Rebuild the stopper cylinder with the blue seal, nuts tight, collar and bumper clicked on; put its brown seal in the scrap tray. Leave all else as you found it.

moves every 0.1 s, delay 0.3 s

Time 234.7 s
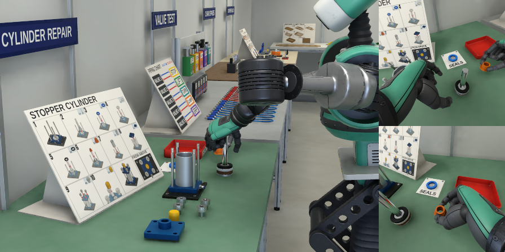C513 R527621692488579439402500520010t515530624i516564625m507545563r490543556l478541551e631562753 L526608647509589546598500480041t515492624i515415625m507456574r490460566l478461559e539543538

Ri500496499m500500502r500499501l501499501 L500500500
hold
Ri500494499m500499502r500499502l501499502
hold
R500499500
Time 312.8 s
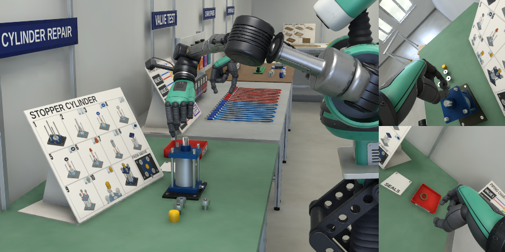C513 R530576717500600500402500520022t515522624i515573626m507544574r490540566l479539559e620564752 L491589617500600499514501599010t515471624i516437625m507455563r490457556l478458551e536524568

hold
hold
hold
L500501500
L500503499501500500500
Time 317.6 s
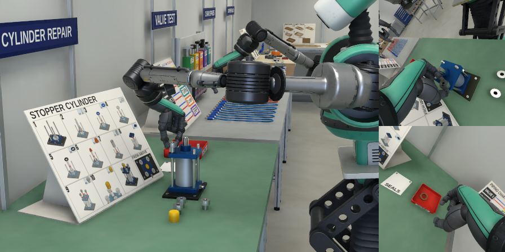C513 R530576716500600500402500520022t515522624i515573626m507544574r490540566l479539559e620563752 L490597618499600501429500430009t516470624i515436626m507455563r490457556l478458551e533545555

hold
L500499500499501500500
hold
hold
L500499500500493500500t500492498i501509498e501496494
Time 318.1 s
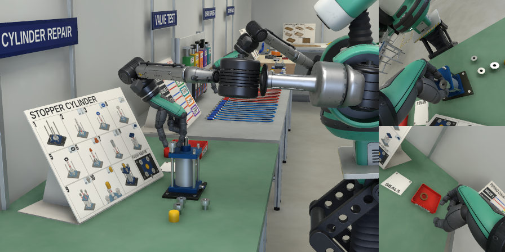C513 R530576716500600500402500520022t515522624i515573626m507544574r490540566l479539559e620564752 L490597618500600500400500499009t515470624i515437625m507455563r490457556l478458551e531546574

L500498500500484500500t500499500i500500501
L500497499500467501500t500501500i500499500
L500496499500450501500t501502500i500499500e505498447
L500495498501441500500t501502500i500499499e510495437
L500496498502439500500t501503500i500498500e517493435
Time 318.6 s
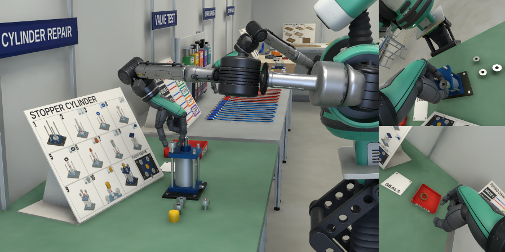C513 R530576716500600500402500520022t515522624i515573626m507544574r490540566l479539559e620564752 L490597618500600500401500489010t514471624i515435626m507455563r490457556l478458551e531545572

L500497498501439500500t500502500i500497499e522494439
L500498499501440500500e525490447
L501500500502444500500
Re500499500 L501499500502448501500m500501503r500501502l500501501e523481469
L500499499501453501500m500501507r500504504l501502505
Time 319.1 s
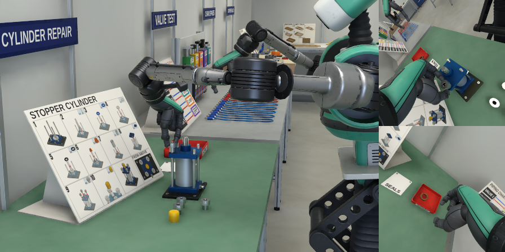C513 R530575716500600500402500520022t515522624i515573626m507544574r490540566l479539559e620564752 L490595618500600498458498409015t515474624i515432626m507455563r490457556l478458551e537543542

L500499499501458501500t500501500m500502507r500501505l500501503e514474491
L500500500501460501500m500500506r500501503l501502505
L501499500500461500500m500500505r500499505l501501504e504485502
L501500500500460500500m500499503e497502503
L500500500500458501500m500500502l500500502e491511507
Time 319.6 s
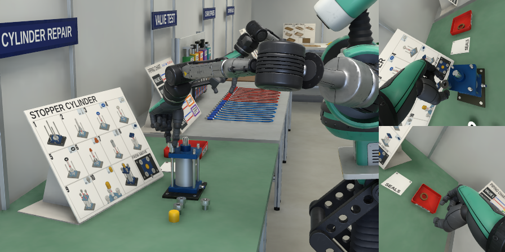C513 R530575716500600500402500520022t515522624i515573626m507544574r490540566l479539559e620564752 L490595617500600499541499409016t515475624i515431625m507457567r490459559l478460554e548532528

L499500500500453501500m500500502r500500502l500500501
L500500500500446500500l500500501
L500499501499441500500r500501501
L501500502499440500500r500501501e479491552
L501501502499439500500e482492557
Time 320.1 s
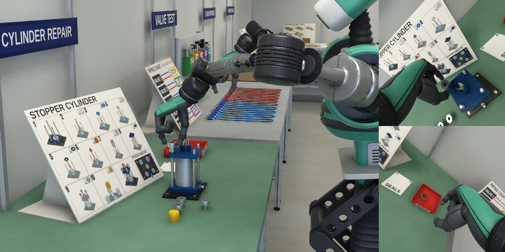C513 R530576716500600500402500520022t515522624i515573626m507544574r490540566l479539559e620564752 L490595617501600501595500470016t515475624i515431625m507457573r490459564l479461559e546531532

L501502501499439500500e486495558
L502504500499439499500
L503505500499439499500e493505550
L503505501499453499500e498500540
L501501501499477499500e500498523
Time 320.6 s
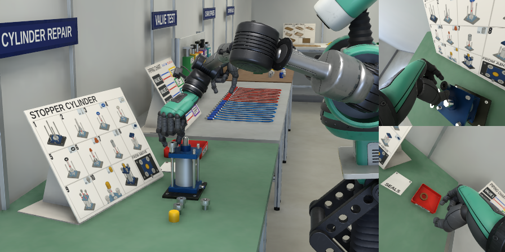C513 R530575716500600500402500520022t515522624i515573626m507544574r490540566l479539559e620563752 L490595618499600502577499563016t515475624i515431625m507457574r490460566l479461559e536527557

L501500500
hold
hold
L501500500500500500500
Lt500498500i500502500
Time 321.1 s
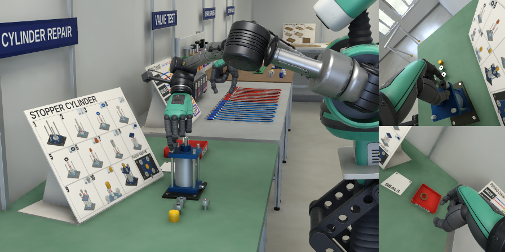C513 R530576716500600500402500520022t515522624i515573626m507544574r490540566l479539559e620564752 L490597618500600500512500599016t515475624i515431625m507457574r490460566l479461559e535528573

L500499500500501500500t500496500i500507500
L500499500500503500500i500509500
L500500500500507500500t500496500i500504500
L500500500500514500500t500501500i500501500
L499499500500533500500t500494499i501507498m499500499r500500499l500500499
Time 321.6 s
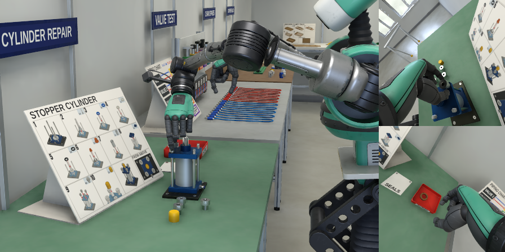C513 R530576716500600500402500520022t515522624i515573626m507544574r490540566l479539559e620564752 L491597618500600500512500599015t515474624i515431625m507457574r490460566l479461559e535527573

L498499499500550500500t501488497i502514496m500500497r500500497l500500497e507487466
L499499499500558500500t501484495i503518494l501500497
L500498499500560500500i503516495m500500497r500500497e513493450
L499498499500560500500t502483495i503516495m500500497r500500497l501499498
L499498499500560500500t501483495m500500497l501500498e518505447
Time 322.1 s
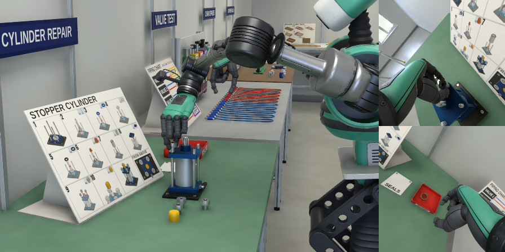C513 R530576716500600500402500520022t515522624i515573626m507544574r490540566l479539559e620564752 L490597618500600500556500583010t515471624i515437625m506457573r490460565l478461558e536524564

L499498499500558500500m500500497r500500497l500500498
L500498499501555500500m500500497r500500497l500500498e517514459
L500498499501550500500
L499498499501544500500i502517494m500500497r500499498l500499498
L499498499501540500500
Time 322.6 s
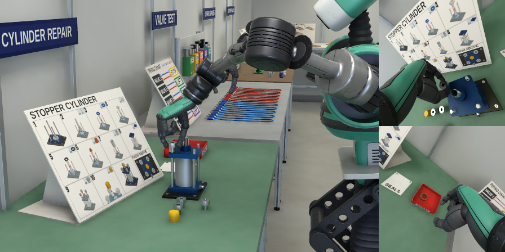C513 R530575716500600500402500520022t515522624i515573626m507544574r490540566l479539559e620563752 L490597618501600499599499487009t516471624i516437625m507457569r490460561l479460555e544525538

L500498500501539500500
L500498500501540499500t499484495m500499498r499499498l500499499
L499498499501540499500
L500499499501544499500
L500498500500549499500m500499499r500498499
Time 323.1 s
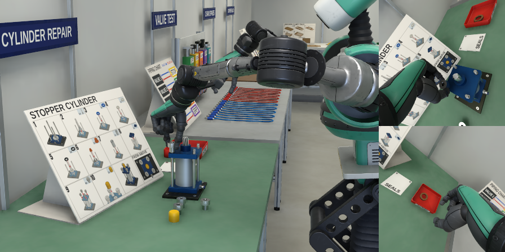C513 R530576716500600500402500520022t515522624i515573626m507544574r490540566l479539559e620563752 L490597618499600499563499423009t517470624i515437626m507457565r491459558l479459552e548533528

L500498500500554498500e477514536
L500499501500557498500
L500499501500560498500e477508557
L501498501500561499500
L501498501499561499500e487501566
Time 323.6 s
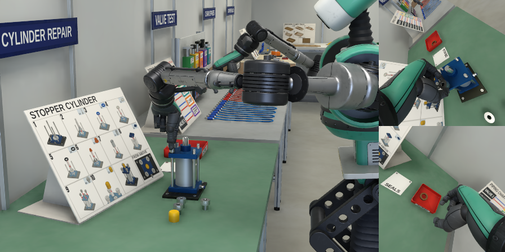C513 R530575716500600500402500520022t515522624i515573626m507544574r490540566l479539559e620563752 L490597618498600499486499401009t517470624i515436626m507455563r490458556l478458551e540543537

L501499501498560499500
L501498501499547499500
L501498501499523499500
Lt498485496
L501498500499501499500
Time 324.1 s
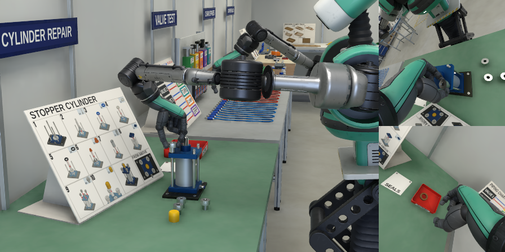C513 R530575716500600500402500520022t515522624i515573626m507544574r490540566l479539559e620564752 L490597618499600501402499479009t516469624i515436626m507455563r490457556l478458551e531546568

hold
Lt499487496i503516495
L500498501500496500500t499493498i501508498
L500497501500490500500t501500500i499500500
L500496500500476500500t500501500i499499500e501496480
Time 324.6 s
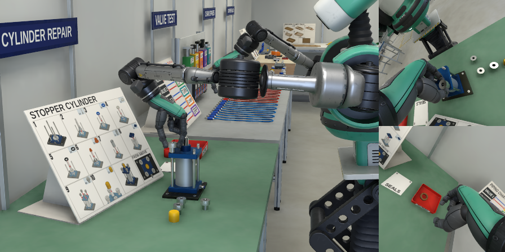C513 R530575716500600500402500520022t515522624i515573626m507544574r490540566l479539559e620564752 L490597618500600500400500500009t515470624i515436625m507455563r490457556l478458551e531546574

L500495500500457501500t500502500i500499500e502494459
L500495499500445500500t500502500i500499500e507496443
L501497498501440499500t500503500i500498500e513497436
L500498498501439500500t500503500i500497500
L500498498501439500500m500500502r500501501l500501501
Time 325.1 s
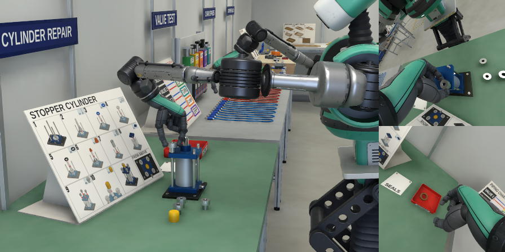C513 R530575716500600500402500520022t515522624i515573626m507544574r490540566l479539559e620563752 L490596618499600499407499464013t515472625i515434626m507455563r490457556l478458551e531545565

L501499499502441500500t500501500m500501505r500501502l500501504e525490451
L501499500502446501500m500500506r500502506l500501503e524481463
L501499499501450501500m500501504r500501504l501502504
L500499499501455500500m500500503r500501507l501502503e516476486
L500500500501458500500l501501503
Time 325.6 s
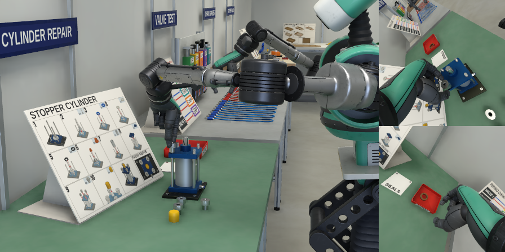C513 R530575716500600500402500520022t515522624i515573626m507544574r490540566l479539559e620564752 L490595618500600499479499402017t515475625i515431626m507455564r490458556l478459552e541542535

L500500500500459500500m499500502
L501500500500459501500m499500502r500500502l500500502e501490503
L501500500500459501500m500500502e494507504
L500500499500456500500m500500502e488513510
L499501499500449500500m500500502
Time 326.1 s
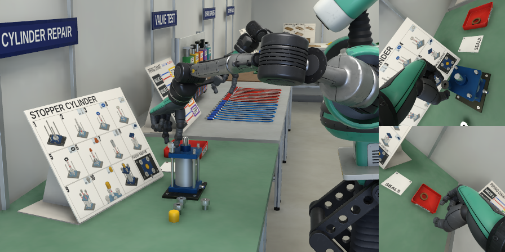C513 R530575716500600500402500520022t515522624i515573626m507544574r490540566l479539559e620564752 L490595618501600500566499425017t515475625i515431626m507456570r490459565l479461558e549529529

L500501501499443500500m500500502
L500500502499440500500m500500502
L501501502499439500500e481490554
L502502501499439500500e484493558
L502502500498439500500
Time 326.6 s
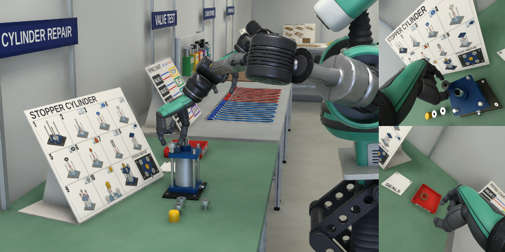C513 R530575716500600500402500520022t515522624i515573626m507544574r490540566l479539559e620564752 L490595617501600501600499504017t515475625i515431626m506456573r490459566l478461559e542531538

L503505500499439499500e492502552
L502506500499445499500e498496547
L501502501499467499500e500496531
L501500501499488499500
hold
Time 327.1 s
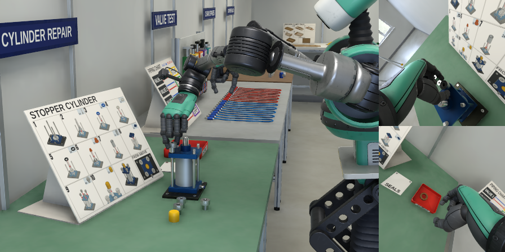C513 R530576716500600500402500520022t515522624i515573626m507544574r490540566l479539559e620564752 L490597618499600501540499592017t515475625i515431626m506456574r490459566l478461559e534529565

hold
L500500500500502500500t500496500i500506500
L500500500500503500500t500494500i500507500
L500499500500507500500i501508500
L500499500500515500500t500498500i500503499
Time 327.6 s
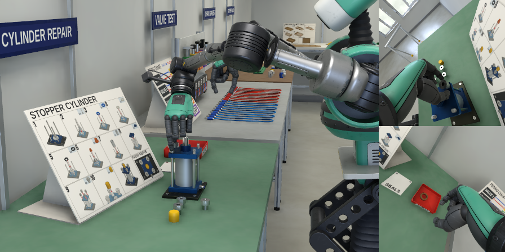C513 R530575716500600500402500520022t515522624i515573626m507544574r490540566l479539559e620564752 L491597618500600500511500599017t515475625i515431626m506456574r490459566l478461559e534528573

L500499499500533500500t500494498i501510497m500500499r500500499
L499499499500550500500t501487496i502516495m500500497r500500497l501499498e508485465
L499498499500558500500t501482494i503520493
L499498499500560500500i503518494m500500497r500500497l501499497e513493450
L499498499500560500500t501481494i503518494m500500497r500500497
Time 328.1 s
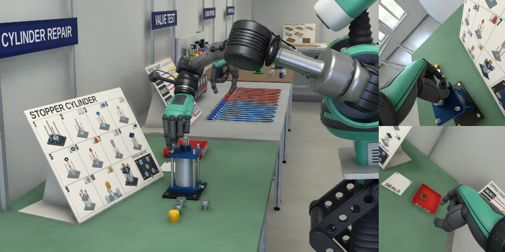C513 R530576716500600500402500520022t515522624i515573626m507544574r490540566l479539559e620564752 L490597618500600500538500593011t515472625i515436626m506456574r490459566l478461559e535526568

L499498499500559500500t501482495m500500497r500500497l500500498e518505447
L499498499500558500500m500500497r500500497l500500498
L500497500501556500500e518514458
L500498500501550500500t501482494m500500497r500500497l500499498
L500498499501543500500
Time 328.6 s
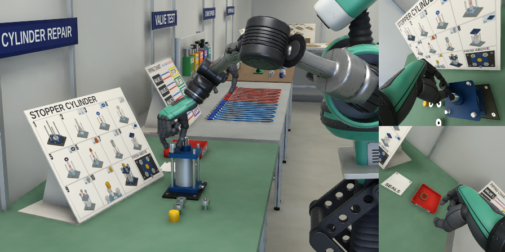C513 R530575716500600500402500520022t515522624i515573626m507544574r490540566l479539559e620563752 L490597618501600499598500519010t515472624i515438626m506456570r490459562l479460556e542524542

L500498500501540500500m500500497r500499497l500499498
L500498500501540500500
L500498500501540499500t500483495m500500497l500499498
L500498500501540499500i503519493m500499498r499499499
L501498500500544499500
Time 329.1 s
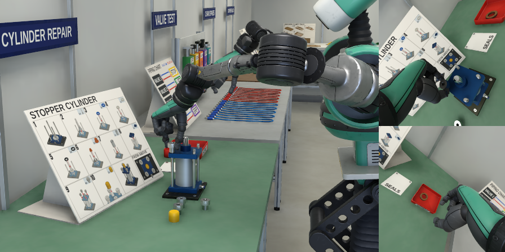C513 R530576716500600500402500520022t515522624i515573626m507544574r490540566l479539559e620564752 L490597618499600499569500427009t516471624i515437626m507456565r490459558l478459553e548532528

L501498500500549498500
L501498500500554498500e477514536
L501498500500558498500
L501498501500560499500e477506557
L501498501500560499500
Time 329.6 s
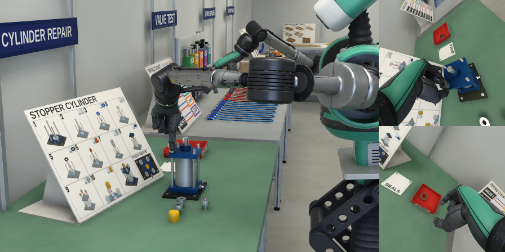C513 R530576716500600500402500520022t515522624i515573626m507544574r490540566l479539559e620564752 L490597618499600499496499400009t516470624i515436626m507455563r490458556l478458551e542543533

L501498500499560499500
L502498500499560499500e493499563
L501498500499547499500
L501497500498524500500
hold
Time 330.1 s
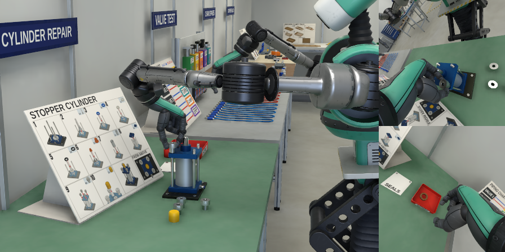C513 R530576716500600500402500520022t515522624i515573626m507544574r490540566l479539559e620563752 L490597618499600501409500458009t516470624i515436626m507455563r490458556l478458551e532547562

hold
hold
L500497500500493500500t500492498i502510497
L500497500500484500500t501500500i500501500
L500495499500467500500t500501500i500499500e502498469
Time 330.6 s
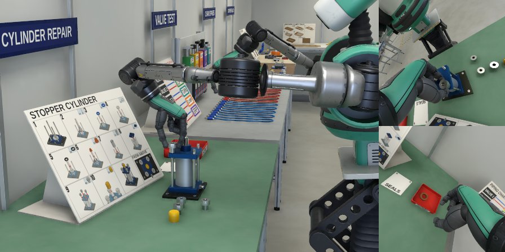C513 R530575716500600500402500520022t515522624i515573626m507544574r490540566l479539559e620564752 L490597618500600500400500500010t515470624i515436626m507455563r490458556l478458551e531546574

L500494499501450500500t500501500i499499500e504495450
L500495498501441500500t500502500i500498500e510496437
L500497498501439500500t500503500i500498500e516495436
L501498499501439500500t500504500i500496499m500501504r500500503l500501503
L501499499501440500500t500502500m500501506r500501504
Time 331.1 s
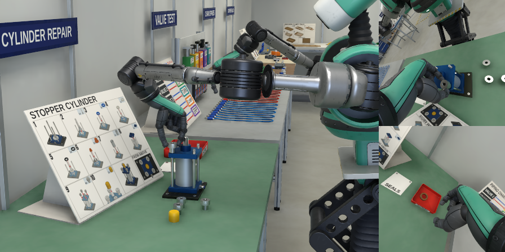C513 R530576716500600500402500520022t515522624i515573626m507544574r490540566l479539559e620564752 L490596618499600499411499455012t515472624i515434626m507455563r490458556l478458551e532545562

L501500499502444500500i500499499m500500506r500502508l501502506e524490457
Re499500500 L500499500502448501500m500500506e522479470
L501500500501453501500i500501500m500501505l500500503
L501500500501457501500r500500502l500500502
L501500500501459500500m499500502r500500502l500500502e510475497
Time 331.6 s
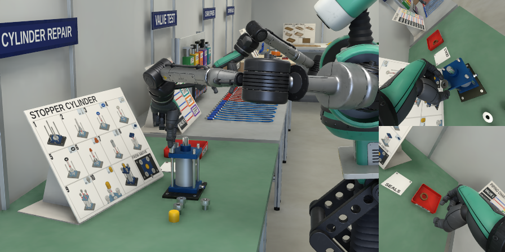C513 R530576716500600500402500520022t515522624i515573626m507544574r490540566l479539559e620563752 L490595617500600499499499400017t515475624i515430625m507456568r490459561l478460554e542541533

L500500500501459500500i500501500m499500502e504481503
L500500500500459500500e497498505
L500500500499458501500m500500501e490512508
L500500500499453500500
L500501501500446500500
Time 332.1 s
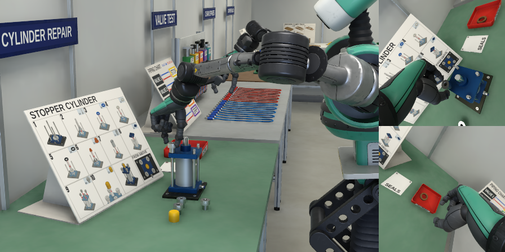C513 R530575716500600500402500520022t515522624i515573626m507544574r490540566l479539559e620563752 L490595617501600500572500430017t515475624i515430625m506457573r490460566l478461559e549530528

L501500502500441501500
L501501501499439500500
L502502501499439500500e482494555
L502503501499439499500
L502504501498439499500e490500555
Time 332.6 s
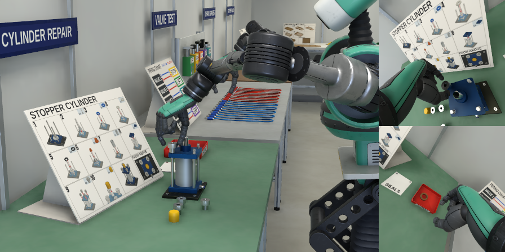C513 R530575716500600500402500520022t515522624i515573626m507544574r490540566l479539559e620563752 L490595617501600501600499503016t515475624i515431625m506457574r490460566l478460559e541530540

L503507500499440498500e496494554
L502504501499455499500e500495538
L501500501499479500500
hold
hold
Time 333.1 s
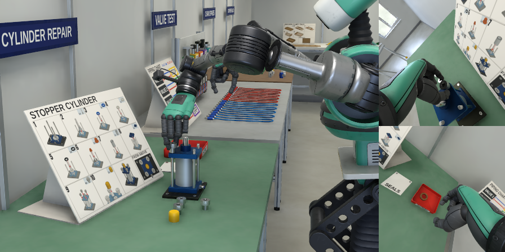C513 R530575716500600500402500520022t515522624i515573626m507544574r490540566l479539559e620563752 L490597617500600501530499595016t515475624i515431625m506457574r490460566l478460559e534529568

Lt500499500
L500500500500501500500t500495500i500505500
L500500500500503500500t500495500
L500500500500507500500t500495500i500505500
L500499500500514500500t499500500i501505500
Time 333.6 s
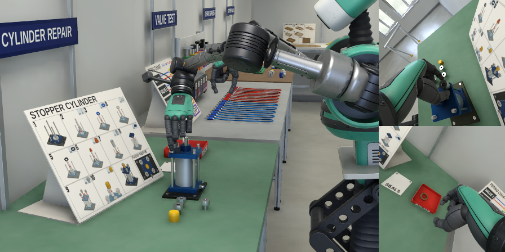C513 R530575716500600500402500520022t515522624i515573626m507544574r490540566l479539559e620563752 L491597618500600500512500599016t515475624i515431625m506457574r490460566l478460559e534529573

L500499499500533500500t500496499i501504499
L499499499500550500500t500490497i501510497m500500498r500499498l501500499e508485465
L500499499500558500500t501483495i502515495m500500497r500500497l501500497
L500498499500560500500t501482494i502515495m500500497e513493451
L499498498500560500500t501482494i503516495m500500497r500500497
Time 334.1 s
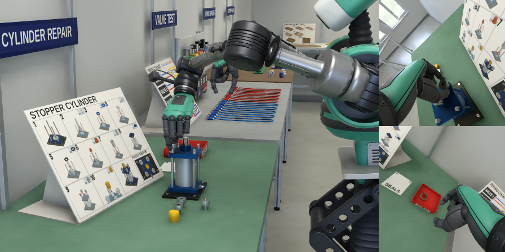C513 R530576716500600500402500520022t515522624i515573626m507544574r490540566l479539559e620563752 L490597618500600500529500596011t515472625i515435626m506457574r490460566l478460559e535527568

L499498498500560500500m500500497r500500497l501500498e518506447
L499498498500558501500m500500497l501499498
L499498499501555501500m500500497r500500497l500499498e517514460
L499498499501550500500
L499498499501544500500t500483495m500500497r500499497l500500498
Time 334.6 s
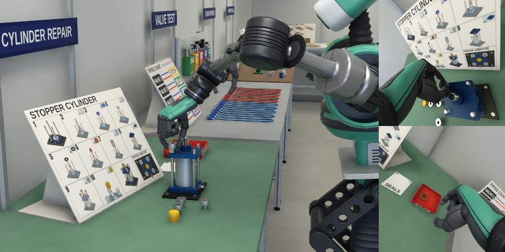C513 R530576716500600500402500520022t515522624i515573626m507544574r490540566l479539559e620563752 L490598618501600500600499509009t516470624i516437625m506457570r490460562l479460556e542524542

L499498499501541500500
L499498500501540500500m500500497r500499498l500499498
L499498500501540499500
L499498499501540499500
L499498500501544499500i502517494m500499499r500499499l500499499
